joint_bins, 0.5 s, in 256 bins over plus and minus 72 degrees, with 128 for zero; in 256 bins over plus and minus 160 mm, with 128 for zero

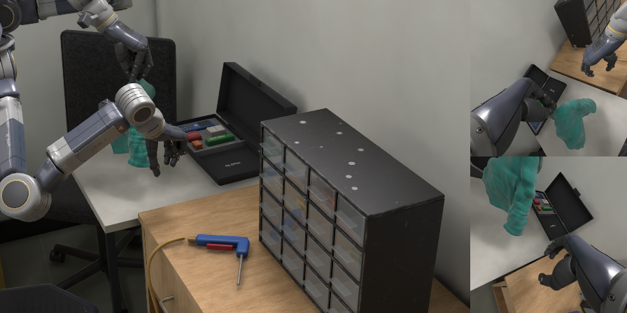R joints 70 48 -60 103 72 -91 -34, 446 -265 123, 0 0 -100, 63 78 0, 40, tips 15 19 124, 24 74 125, 6 74 125, -10 40 66, -21 39 59. L joints 3 94 -70 104 61 -104 79, 400 -71 272, 0 0 -100, -97 24 0, 0, tips 12 -44 124, 24 -47 124, 6 -58 124, -10 -42 60, -22 -40 55. Torso joints 553. Base. Camera 314 -1838 996, 17 86 -48, 98 -19 0

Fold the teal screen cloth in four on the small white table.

128 128 128 128 128 128 128 108 128 128 128 128 128 128 128 128 128 128 128 128 128 128 128 128 128 128 128 128 128 128 0 128 128 128 128 128 128 128 128 128 128 128 128 128 128 128 128 128 128 128
